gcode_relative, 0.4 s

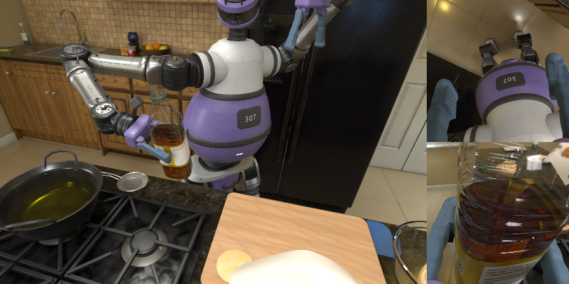R 359 -391 1111, 77 62 -16, 57 -77 -28, 79. L 377 -7 1328, 0 0 -100, 0 -100 0, 100. Camera 878 -580 1446, -74 43 -51, 49 87 2

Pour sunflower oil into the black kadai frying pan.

T1 G91 G1 X-56.8 Y-43.3 Z1.1 A15.2 B9.9 C-2.7 S72.0
